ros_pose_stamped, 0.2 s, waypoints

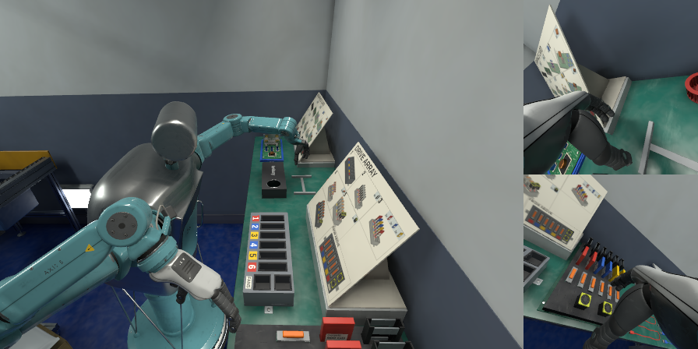R 339 -419 241, 0 0 -100, 94 -35 0, 96, tips 15 -12 123, 21 106 124, 4 106 125. L 604 457 91, 0 -1 -100, -59 -81 1, 68, tips 15 -5 125, 23 -88 126, 6 -88 125. Base. Camera 463 -702 701, -4 86 -52, 100 3 -3
right_pose: {position: {x: 0.3392, y: -0.4193, z: 0.2408}, orientation: {x: 0.821, y: 0.571, z: 0.000, w: 0.001}}
right_gripper: {position: 0.0960}
right_thumb: {thumb_x: 0.0150, thumb_y: -0.0120, thumb_z: 0.1231}
right_index: {index_x: 0.0212, index_y: 0.1057, index_z: 0.1242}
right_middle: {middle_x: 0.0040, middle_y: 0.1063, middle_z: 0.1253}
left_pose: {position: {x: 0.6042, y: 0.4566, z: 0.0909}, orientation: {x: 0.951, y: -0.309, z: 0.004, w: 0.006}}
left_gripper: {position: 0.0676}
left_thumb: {thumb_x: 0.0148, thumb_y: -0.0053, thumb_z: 0.1246}
left_index: {index_x: 0.0235, index_y: -0.0882, index_z: 0.1259}
left_middle: {middle_x: 0.0059, middle_y: -0.0877, middle_z: 0.1255}
base: {forward: 0.0000, left: 0.0000, turn_left: 0.000}

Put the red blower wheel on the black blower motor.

right_pose: {position: {x: 0.3392, y: -0.4194, z: 0.2407}, orientation: {x: 0.821, y: 0.571, z: 0.001, w: 0.001}}
right_index: {index_x: 0.0212, index_y: 0.1056, index_z: 0.1243}
left_pose: {position: {x: 0.6509, y: 0.4130, z: 0.0909}, orientation: {x: 0.956, y: -0.293, z: 0.004, w: 0.006}}
left_gripper: {position: 0.0678}
left_thumb: {thumb_x: 0.0149, thumb_y: -0.0054, thumb_z: 0.1246}
left_index: {index_x: 0.0234, index_y: -0.0884, index_z: 0.1258}
left_middle: {middle_x: 0.0058, middle_y: -0.0879, middle_z: 0.1255}
base: {forward: 0.0001, left: 0.0001, turn_left: 0.000}
